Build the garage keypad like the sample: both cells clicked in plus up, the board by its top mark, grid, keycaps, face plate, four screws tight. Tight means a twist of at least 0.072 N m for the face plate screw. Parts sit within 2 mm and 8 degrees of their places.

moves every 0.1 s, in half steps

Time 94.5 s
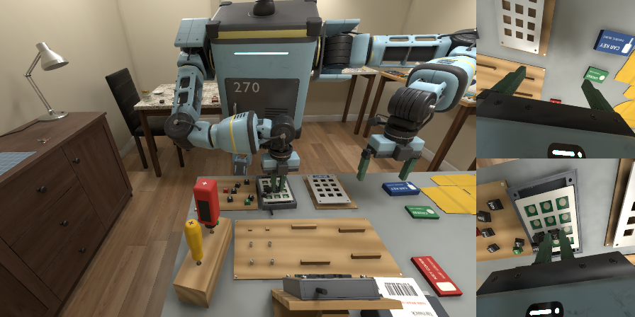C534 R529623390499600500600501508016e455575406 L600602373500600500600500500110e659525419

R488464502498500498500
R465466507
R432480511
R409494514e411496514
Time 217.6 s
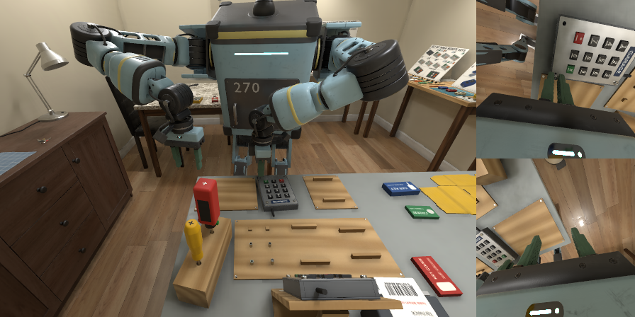C534 R457600390500600500403500523060e395514423 L517621408500600500500500400008e573527371

hold
L498504500
L498508500
L500510500
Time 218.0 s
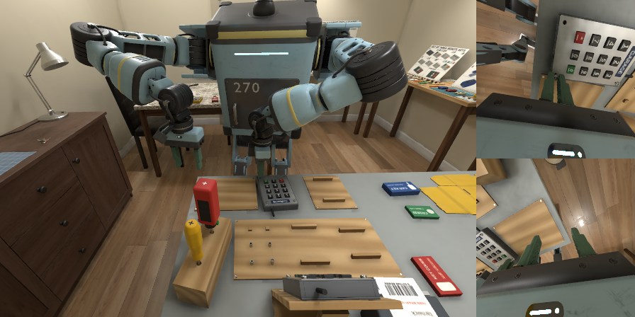C534 R457600390500600500403500523060e395514423 L517622408500600500500500400008e573528371

L500508500
L500506500
L500504500
L500504500
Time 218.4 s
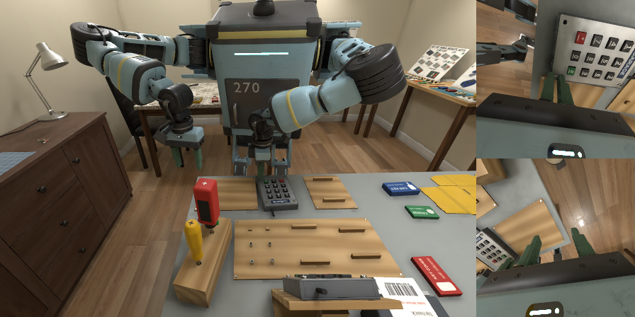C534 R457600390500600500403500523060e395514423 L517624408500600500500500400008e573529371

L500504500
L500506500
L500506500
L500504500
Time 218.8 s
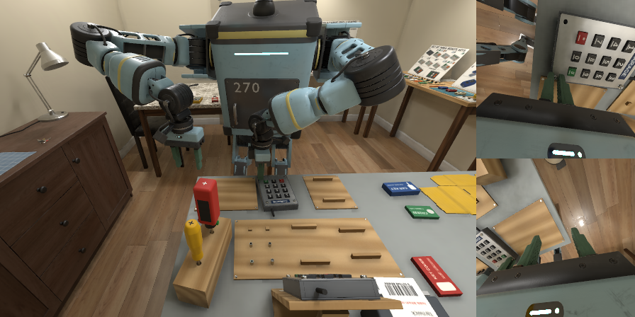C534 R457600390500600500403500523060e395514423 L517625408500600500500500400008e572530371

hold
hold
L500502500500500500506
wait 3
L500498500
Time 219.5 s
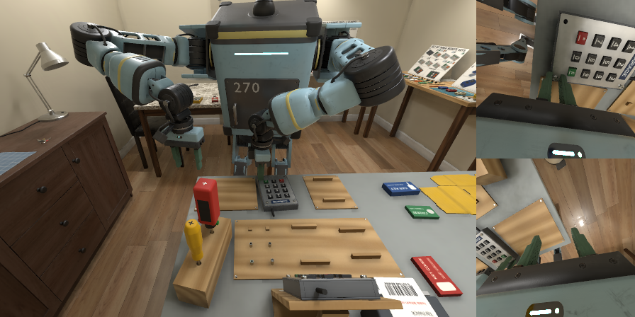C534 R457600390500600500403500523060e395514423 L517625408500600500500500400014e572530371

L500494500
L500480500
L500462500
L500460472500484500500
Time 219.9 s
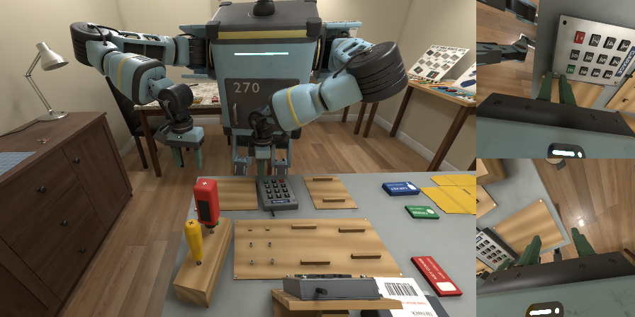C534 R457600390500600500403500523060e395514423 L517620408500600500500500400014e573527371

L501476419500454500500e543476498
L502490385500436500507e549488497
L502496381500434500500e543498498
L502500387502436500500e532506500
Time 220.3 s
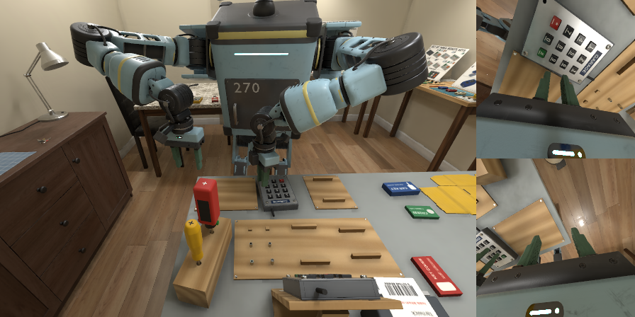C534 R457600390500600500403500523060e395514423 L517617387500600500540500408021e583524370

L501498389500438500500e522506501
L501500391500440500500e512510500
L501502391500438500500e504514499
L502498387498438500500e498512500
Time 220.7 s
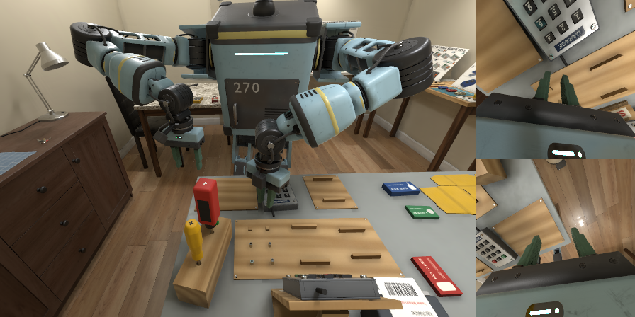C534 R457600390500600500403500523060e395514423 L517617363500600501577500437021e586526370

L503500389498438500500e488516500
L503500391498440502500e480518501
L501500391498440502500e469520502
L501506405500446500500
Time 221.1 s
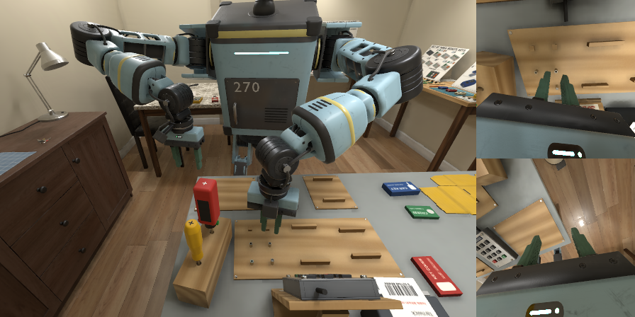C534 R457600390500600500403500523060e395513423 L518617339500600500598500478021e581530371

L500520427500460500500
L500530454498474500500
L499538476498486500500
L499532492
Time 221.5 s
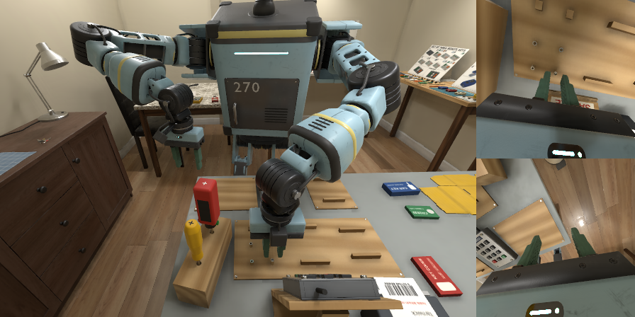C534 R457600390500600500403500523060e395514423 L518623328500600501600500501021e574538372

hold
hold
L500500500
hold
L500504500500500500494
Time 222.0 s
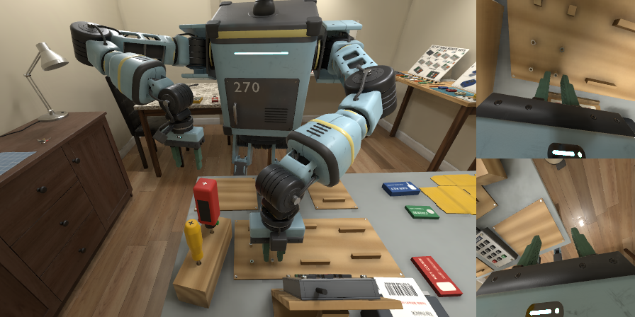C534 R457600390500600500403500523060e395514423 L518625328500600500600500500021e574539372

L500510500
L500514500
L498512498
L498508498
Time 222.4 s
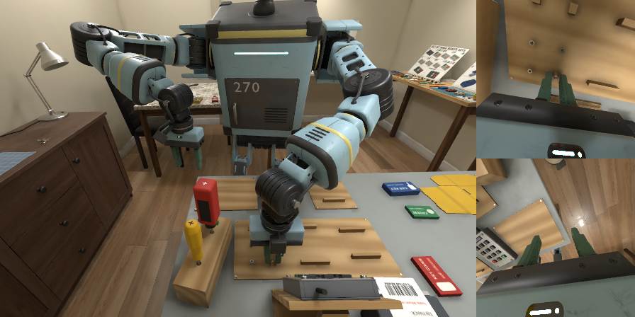C534 R457600390500600500403500523060e395514423 L518627328500600500600500501015e573541372

L500506500
hold
hold
L500500500500500500492
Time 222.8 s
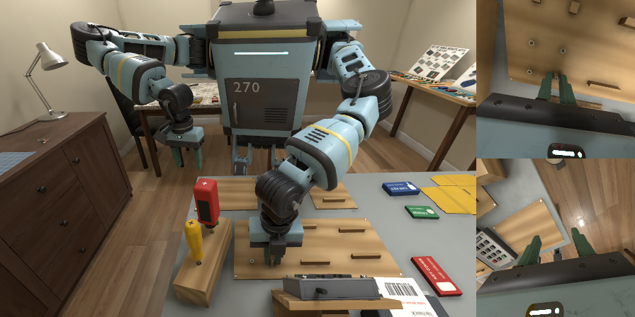C534 R457600390500600500403500523060e395514423 L518628328500600500600500500015e573541372

hold
hold
hold
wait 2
L500472500
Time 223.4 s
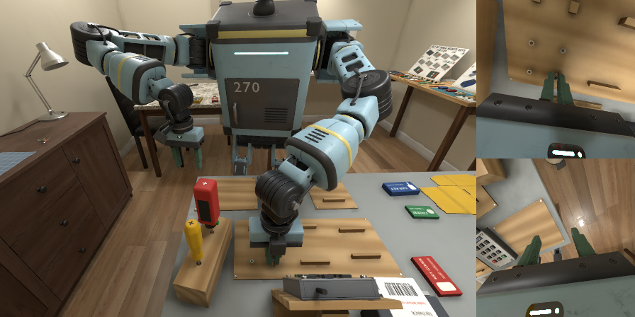C534 R457600390500600500403500523060e395514423 L518628328500600500600500500008e573542372

L501448506e521456491
L509442536
L518456573
L525472594
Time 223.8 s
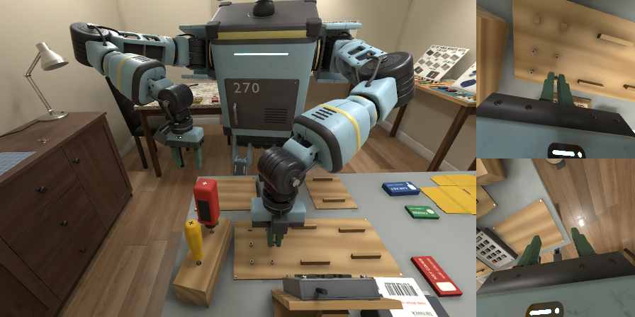C534 R457600390500600500403500523060e395514423 L520617335500600500600500500008e582531370

L528492607e560462502
L527500611e550468505
L527500611e542474506
L529502613e536482505
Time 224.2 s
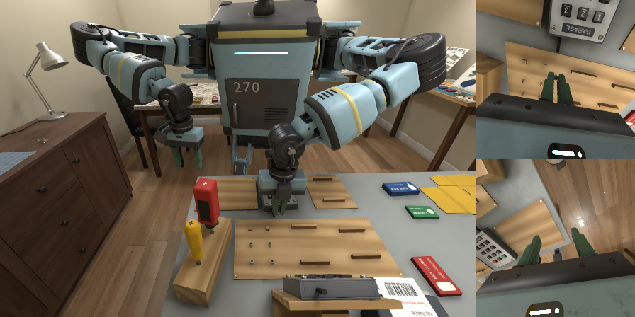C534 R457600390500600500403500523060e395514423 L526616359500600499600500500008e593524371

L529502613e530486504
L529500613e522490503
L527500611e514494502
L527502611e508502501
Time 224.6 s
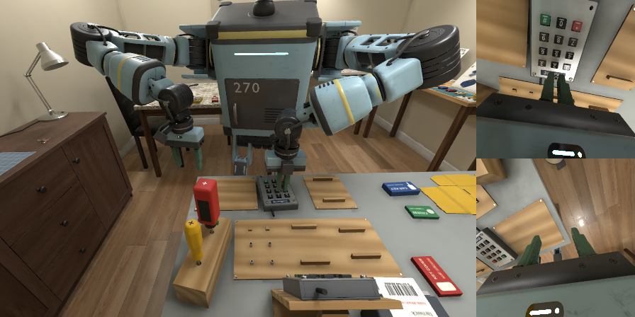C534 R457600390500600500403500523060e395514423 L532616383500600499600500501008e598522372

L527500609e502508500
L526502605e494514499
L523506594e486522496
L515518565e486528496
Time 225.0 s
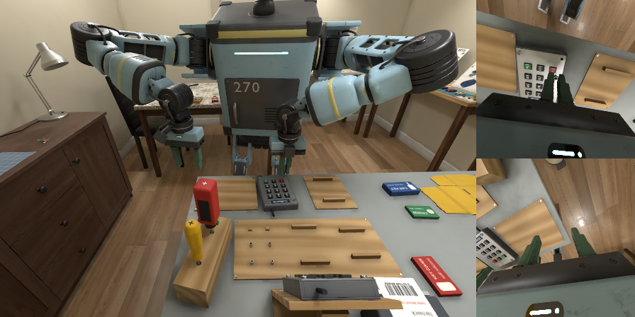C534 R457600390500600500403500523060e395514423 L538616405500600499600500500008e597524371

L507532535e488534496
L502524512
L501512504
hold
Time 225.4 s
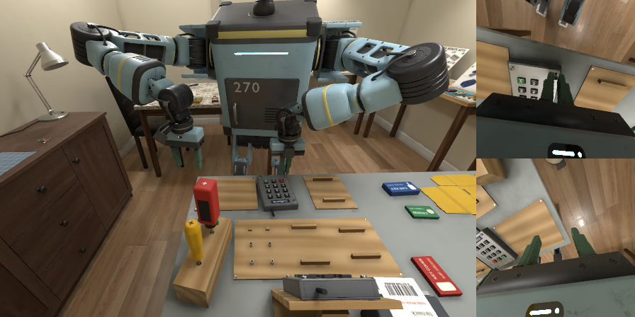C534 R457600390500600500403500523060e395514423 L539621410500600500600500500008e595529371

hold
L500506498
L501512496
L500510498
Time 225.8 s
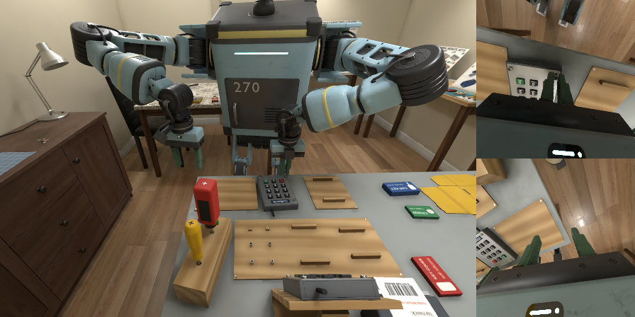C534 R457600390500600500403500523060e395514423 L539623409500600500600500501008e595530371

L500506500
L500506500
L500506500
L500504500
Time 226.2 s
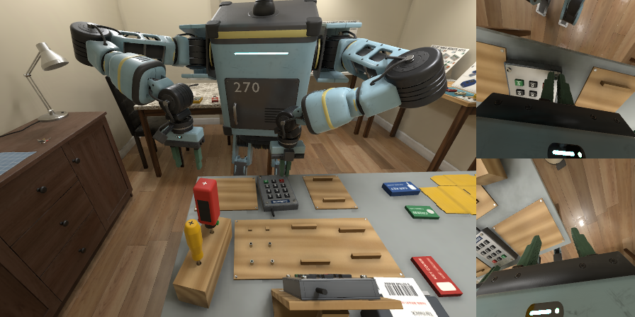C534 R457600390500600500403500523060e395514423 L539624410500600500600500500008e595531371

L500504500
L500506500
L500506500
L500504500
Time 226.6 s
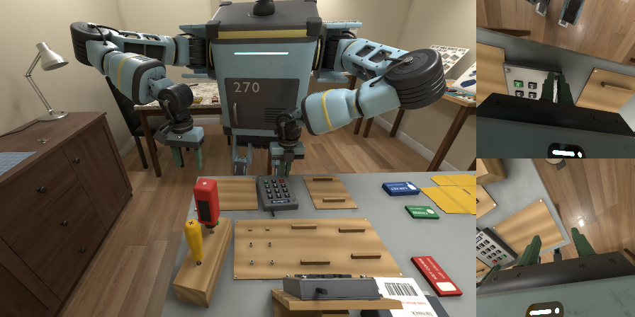C534 R457600390500600500403500523060e395514423 L539625410500600500600500500008e595532371

hold
hold
L500500500
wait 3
R500476500 L500500500500500500506
R500452500
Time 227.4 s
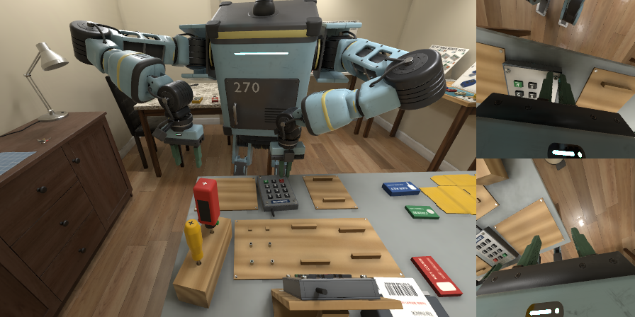C534 R457597390500600500403500523060e395513424 L539625410500600500600500500014e595532371

R500426498 L500498500
R501410494 L500492500
R509404481e511452508 L500474500
R515410466e519452497 L501462496499500504500
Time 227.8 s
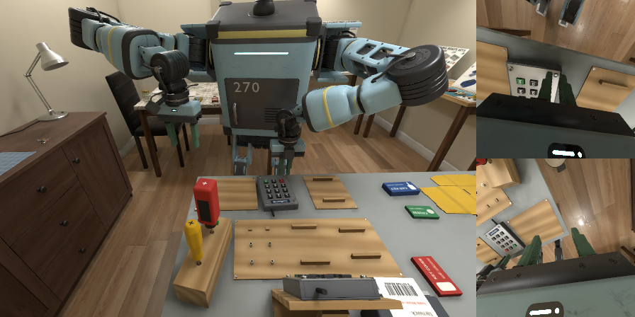C534 R459577387500600500403500523060e394505427 L539621410500600499600500500014e595530371

R526426445e536462475 L500472482500498526500
R534444428e546472460 L500488468499496548500
R542462413 L501494462498496558500
R543482409 L499494462497496562500
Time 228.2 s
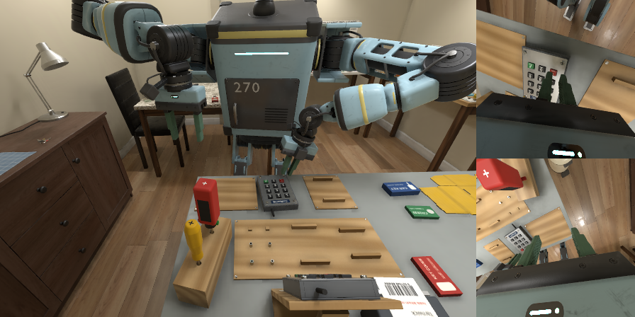C534 R466566371500600500403500523060e404498419 L539618403466594499594534503014e619530378

R538496412 L498492457497496568500
R536498416e563504450 L501490452496496572500e635552618
R538500414e567506451 L506502458496496560500e591552597
R541502409e574514450 L508518471496496542500e545538557
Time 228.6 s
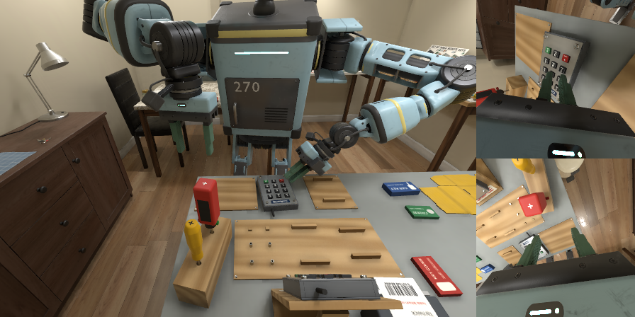C534 R475566352500600501403500523060e418500408 L539618394428569495569572504014e645540399

R536510416e571520455 L504520486499498522500
R528512429 L501508494
R518522454
R509532477 L500500500
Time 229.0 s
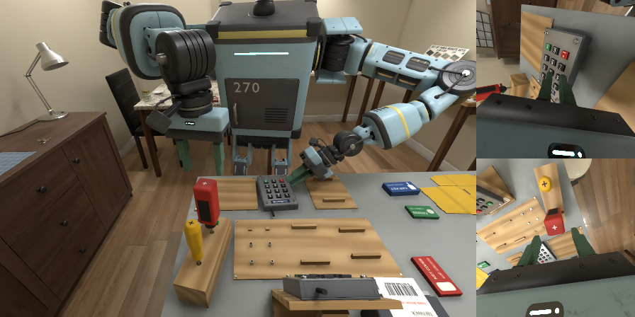C534 R480570339500600501403500523060e431505399 L539619393424564495564577504014e647543401

R503528492
hold
hold
hold
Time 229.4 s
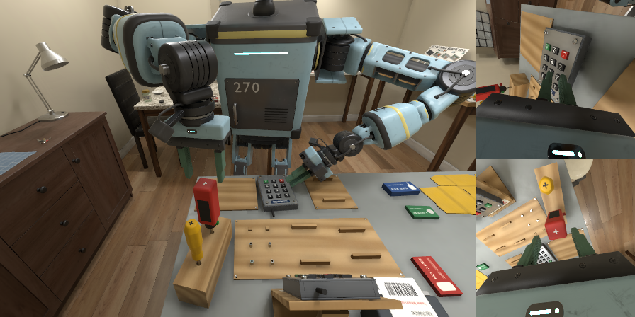C534 R480572339500600500403500523060e432507398 L539620393424564495564576505014e647543401

R498516500500500500494
R494534497
R496550497
R498556498e501522496
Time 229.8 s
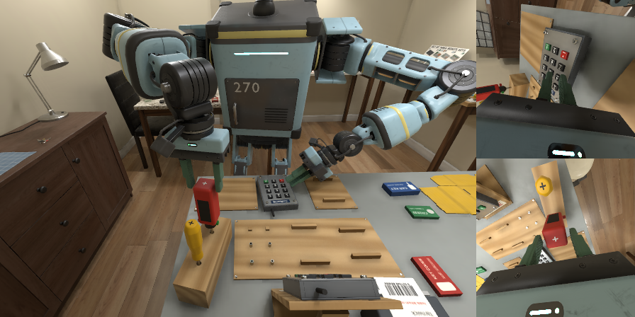C534 R480580339500600500403500523054e432510398 L539620393424565495564576505014e647543401

R500560500
R502556500
R500550500
R500538500
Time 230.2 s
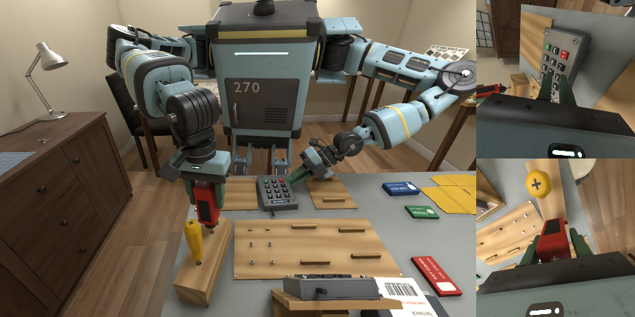C534 R480592338500600500403500523054e432516396 L539620393424565495564576505014e647543401

R500522500
hold
R500500500
R500500500500502500460
R500500500500502500460
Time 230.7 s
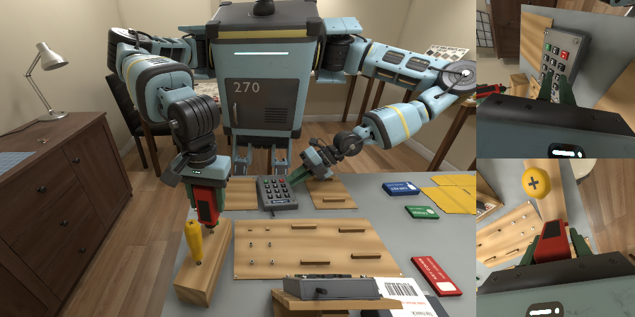C534 R480593339500600500403500523050e432518396 L539620393424564495564576505014e647543401

R500500500500500500460
R500500500500498500490
R500500500500500500490
R500500500500500500490
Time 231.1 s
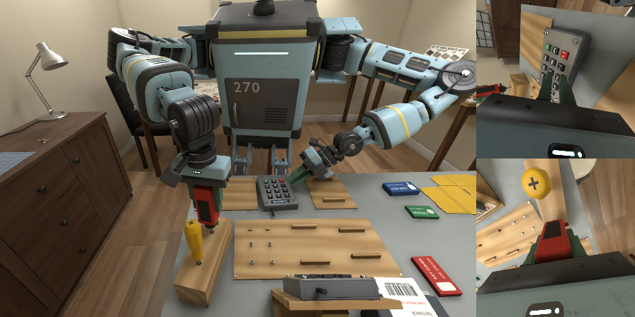C534 R480593338500600500403500523042e432518396 L539620393424565495564576505014e647543401

hold
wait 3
R500476500 L500504500500500500486
R500452500e499466506 L500510500
R500426500 L500512500
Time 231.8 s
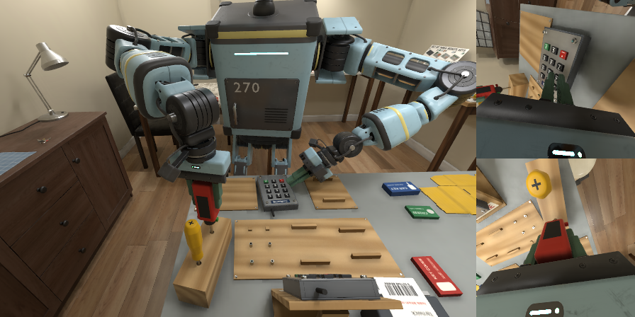C534 R480589338500600500403500523042e432515397 L539621393424565495564576505000e647544401

R504418503 L500512502
R518428513 L500512502
R539446526 L500512500
R563470541e520472501 L500510500
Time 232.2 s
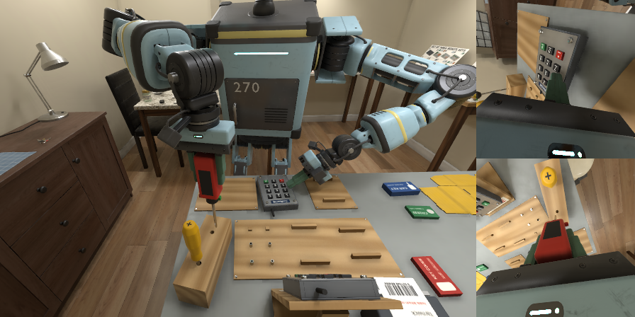C534 R484574341500600500403500523042e433507398 L539623393424565495564576505000e646546402

R582488552e531478496 L500506500
R589498557e539482493 L500504500
R589500557e544488492
R587498556e547488492
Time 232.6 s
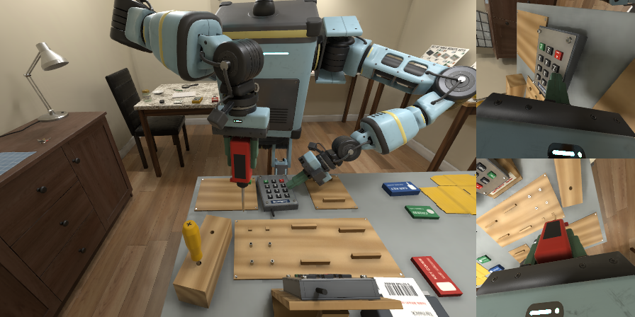C534 R502573353500600500403500523042e441503397 L539624393424564495564577505000e646546402

R587498556e549488495
R587498556e557490494
R589496555e561490496
R589498557e563492499
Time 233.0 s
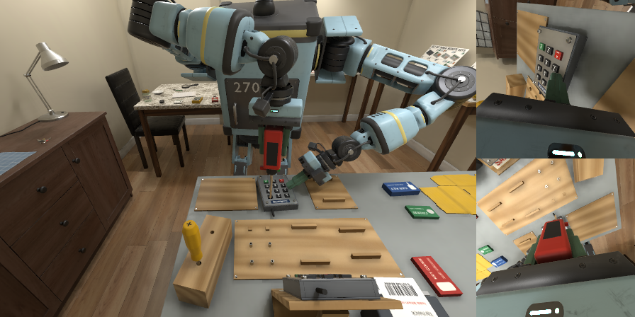C534 R522573365500600500403500523042e453501396 L539624393423564495564577505000e646546402

R585502556e567496499
R578518551e567506499
R567534542e561516498
R543542526e541520498
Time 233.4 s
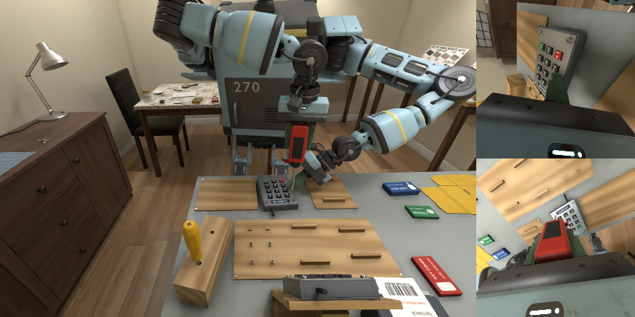C534 R539577375500600499403500523042e467502396 L539624393423564494564577504000e646546402

R518544513e521522495
R504524503e506512497
R500506500e502504498
Re500498500
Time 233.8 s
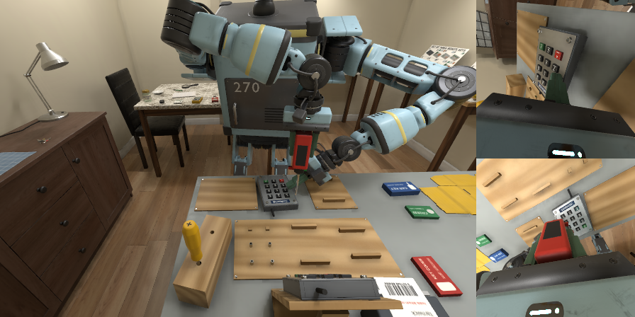C534 R541583377500600499403500523042e469505395 L539624393423564495564577505000e646546402

hold
hold
L502506500
L502510500
hold
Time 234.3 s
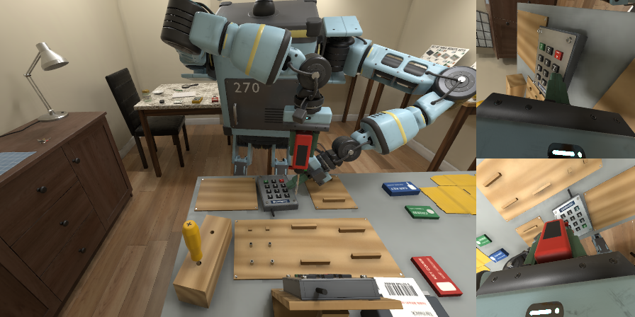C534 R541583377500600499403500523042e469505395 L539624393423564494564577504000e646547402

L502512500
hold
hold
R498506498
R495516491 L502514500
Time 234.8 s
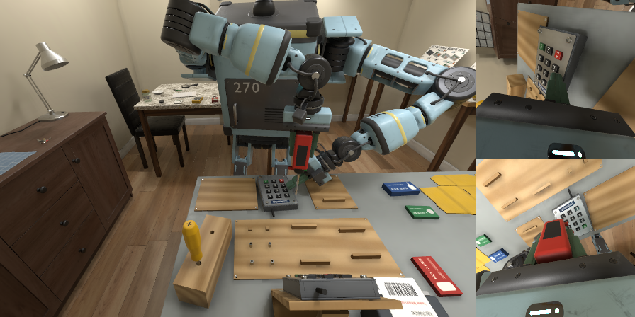C534 R541583377500600499403500523042e469505395 L539624393423563494563577504000e646547402

R495522489
R497518494
R498512498
R500510500
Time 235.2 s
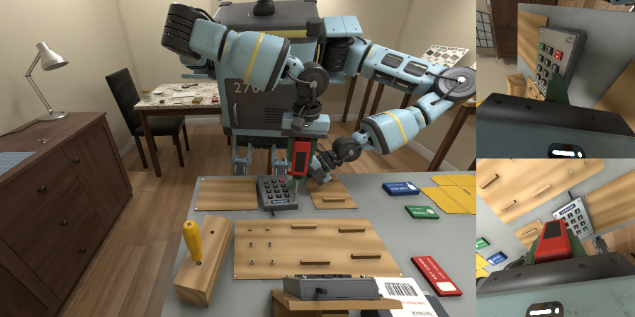C534 R541587376500600499403500523042e469508394 L539624393423563494563577504000e646547402

R500512500
hold
R500512500502500500500
R500510500
